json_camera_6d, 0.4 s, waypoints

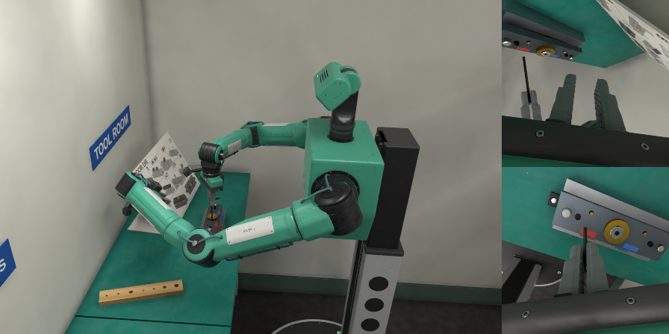R -151 133 1687, -3 88 47, -47 -42 77, 4. L -321 119 1644, 40 27 88, -61 -64 47, 22. Base. Camera 1071, 3 -89 -46
{"right": {"position": [-0.151, 0.133, 1.687], "rotation": [-0.882, 0.196, -0.428, -0.470, -0.424, 0.774], "gripper": 0.004}, "left": {"position": [-0.321, 0.119, 1.644], "rotation": [-0.688, 0.719, 0.093, -0.605, -0.640, 0.473], "gripper": 0.022}, "base": [0.000, 0.000, 0.000]}

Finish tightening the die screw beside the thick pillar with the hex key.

{"right": {"position": [-0.151, 0.138, 1.677], "rotation": [-0.861, 0.214, -0.461, -0.507, -0.414, 0.756], "gripper": 0.000}, "left": {"position": [-0.320, 0.118, 1.644], "rotation": [-0.689, 0.719, 0.092, -0.605, -0.640, 0.473], "gripper": 0.022}, "base": [0.000, 0.000, 0.000]}
